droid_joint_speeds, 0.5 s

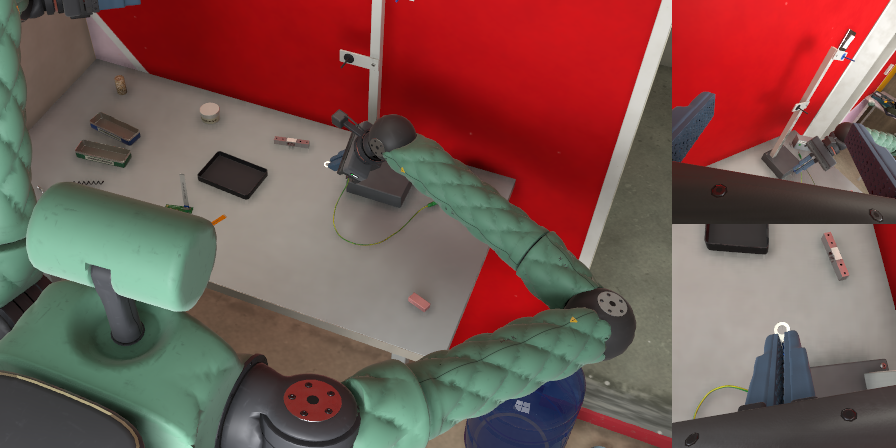R joints 74 41 -76 110 -96 56 -34, 765 8 111, 20 63 -75, 95 6 30, 3. L joints 160 4 145 117 -83 -89 55, 709 393 469, 64 -77 -7, -74 -64 20, 110. Torso joints 558. Camera -444 -506 1423, 61 26 -75, 39 -92 0

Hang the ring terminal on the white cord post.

[0.04, 0.15, 0.05, 0.23, -0.51, -0.24, 0.03, 1.00, 0.00, 0.00, 0.00, 0.00, 0.00, 0.00, 0.00, 0.00, 0.000]
